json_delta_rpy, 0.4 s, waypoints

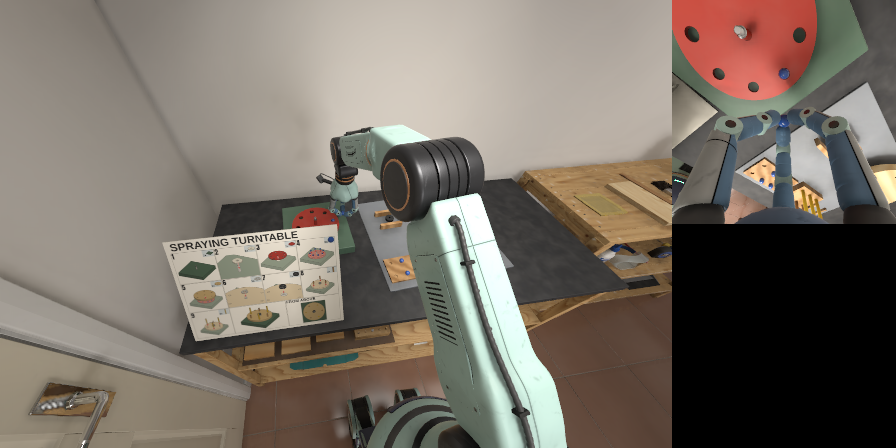R 610 93 123, 5 0 -100, 40 -92 2, 11, tips 0 -14 145, 12 6 146, -11 5 146. Base. Camera 51 199 692, 66 -10 -74, -14 -99 0

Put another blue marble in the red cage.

{"arm": {"position": {"x": 63.2, "y": 52.3, "z": -0.6}, "rotation": {"roll": 0.5, "pitch": -1.5, "yaw": 0.0}, "grip": 0.00, "thumb": {"thumb_x": 0.0, "thumb_y": 5.8, "thumb_z": -2.8}, "index": {"index_x": -11.2, "index_y": -5.5, "index_z": -5.7}, "middle": {"middle_x": 10.6, "middle_y": -4.6, "middle_z": -5.5}}, "base": {"forward": -0.1, "left": 0.0, "turn_left": 0.0}}
